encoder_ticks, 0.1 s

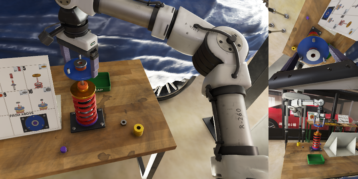R joints 30 112 -88 80 111 -96 105, 796 120 1046, 0 0 -100, 80 59 0, 100. Torso joints 608. Camera 320 185 1446, 60 -34 -73, -40 -91 10
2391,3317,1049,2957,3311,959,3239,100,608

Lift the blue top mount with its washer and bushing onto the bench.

2403,3326,1058,2919,3315,936,3208,86,607
